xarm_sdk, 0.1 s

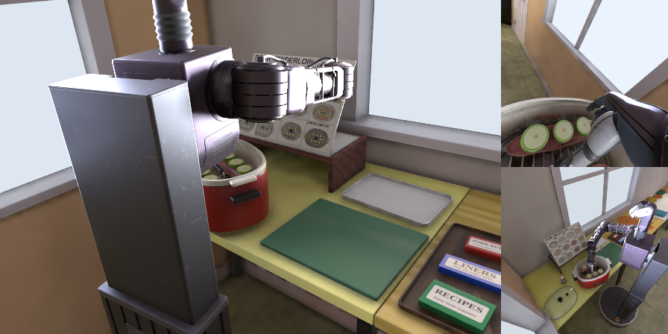R 290 160 214, -17 -5 -98, -28 96 0, 60, tips 13 -10 103, 13 89 104, 5 37 62, -8 34 56, -18 33 50. Base. Camera -515 -519 628, 75 50 -43, 52 -85 -8
arm.set_servo_cartesian([289.8, 159.5, 213.7, 180.0, -10.1, -163.7])
arm.set_gripper_position(631)
arm.move_thumb(13.0, -9.6, 103.4)
arm.move_index(13.1, 88.8, 103.7)
arm.move_middle(5.2, 36.8, 62.2)
arm.move_ring(-8.2, 33.6, 55.6)
arm.move_little(-17.8, 33.1, 50.4)
base.move(0.0, 0.0, 0.0)

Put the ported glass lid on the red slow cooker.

arm.set_servo_cartesian([294.4, 161.9, 216.3, 180.4, -9.7, -165.0])
arm.set_gripper_position(638)
arm.move_thumb(12.9, -9.8, 103.8)
arm.move_index(13.2, 88.8, 104.0)
arm.move_middle(5.2, 36.4, 61.7)
arm.move_ring(-8.2, 33.6, 55.1)
arm.move_little(-17.7, 33.2, 50.5)
base.move(0.0, 0.2, 0.0)
